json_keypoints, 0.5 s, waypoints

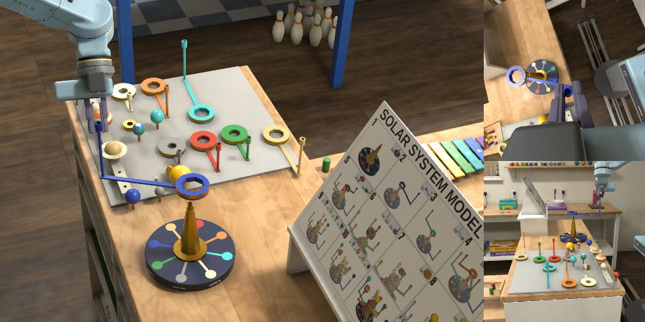R 440 -64 302, -10 -65 -75, -99 15 0, 11. Base. Camera 239 -1226 1236, 29 70 -66, 94 -35 4
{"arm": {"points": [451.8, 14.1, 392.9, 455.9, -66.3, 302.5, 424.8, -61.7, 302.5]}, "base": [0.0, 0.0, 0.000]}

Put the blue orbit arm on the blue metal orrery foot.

{"arm": {"points": [447.8, 3.6, 302.7, 444.0, -74.5, 211.1, 424.3, -70.8, 211.0]}, "base": [0.0, 0.1, 0.000]}
